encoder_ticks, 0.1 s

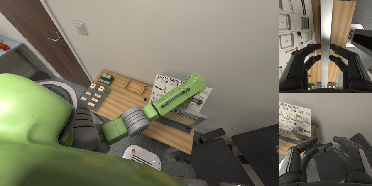R joints 71 -21 87 54 103 -136 70, 386 -519 1167, 72 19 -67, 33 -94 8, 40, tips 19 -28 146, 18 28 146, -18 27 147, -18 -28 146. L joints -37 -2 74 36 51 -135 89, 456 -88 1024, 1 -1 -100, -100 -3 -1, 22, tips 19 18 146, 18 -19 146, -18 -19 146, -18 18 146. Torso joints 820. Base. Camera 96 25 1653, 49 21 -85, 40 -92 0
2862,1804,3040,2666,3215,496,2848,40,19,-28,146,18,28,146,-18,27,147,-18,-28,146,1626,2025,2886,2454,2625,508,3064,22,19,18,146,18,-19,146,-18,-19,146,-18,18,146,820,0,0,2048

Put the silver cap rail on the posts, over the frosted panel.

2847,1877,3060,2668,3321,362,2953,41,19,-29,146,18,29,146,-18,28,147,-18,-29,146,1626,2022,2886,2456,2624,509,3063,24,19,19,146,18,-21,146,-18,-20,146,-18,20,146,822,0,0,2048
